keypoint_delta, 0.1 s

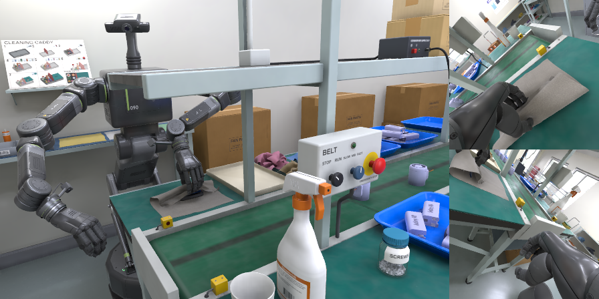R -392 487 764, 21 98 -4, 96 -21 -18, 26, tips 15 26 125, 21 67 125, 4 67 125, -13 68 121, -28 69 109. L -157 430 1044, 2 100 -2, -49 3 87, 37, tips 15 -25 124, 21 -78 126, 4 -76 125, -12 -73 121, -27 -76 109. Base. Camera 461, -1 27 96, 100 5 0

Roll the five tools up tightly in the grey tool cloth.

R500500500505500499496502501t500500500i500500500m500500500r500500500l500500500 L500503500502499497498500505t500498499i500502500m500502500r500502500l500502500 B500500500
